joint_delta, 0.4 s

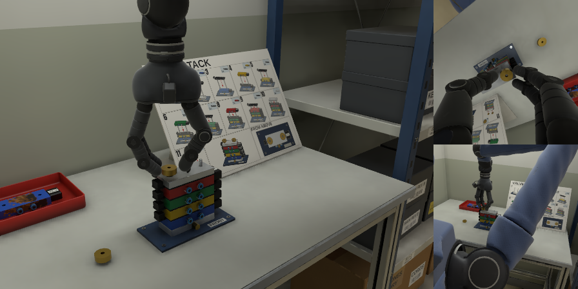R joints 144 28 -121 114 -69 41 124, 641 -110 144, 0 0 -100, 68 73 1, 29, tips 0 -27 176, 15 24 178, -15 25 178. Torso joints 412. Base. Camera 152 331 427, 61 -71 -36, -76 -65 0

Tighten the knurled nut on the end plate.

R527485461502540510054501t500499500i500500500m500500500 B500500500
